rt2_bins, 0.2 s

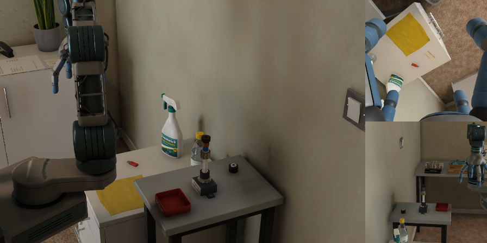R 341 181 336, 0 0 -100, 17 99 0, 147, tips 0 -83 158, 83 0 158, 0 84 158, -83 0 158. Base. Camera -508 -1151 1028, 62 63 -47, 71 -70 1

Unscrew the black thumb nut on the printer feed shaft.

0 142 104 124 128 127 101 49 128 135 128 121 128 128 128 121 128 135 128 128 128 128 128
